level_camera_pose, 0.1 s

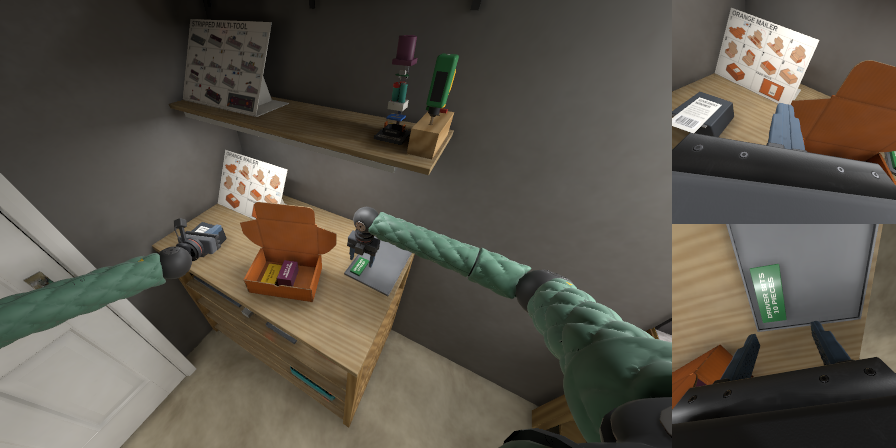R 101 752 640, -1 100 1, 89 1 -46, 69. L -413 589 643, 16 26 95, 99 0 -16, 0. Base. Camera 852, 0 66 75, 100 0 0
R525688410499600501589501454069 L397647411516526595599500484000 B500500500

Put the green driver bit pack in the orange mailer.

R526691419500600500584500446069 L397648411
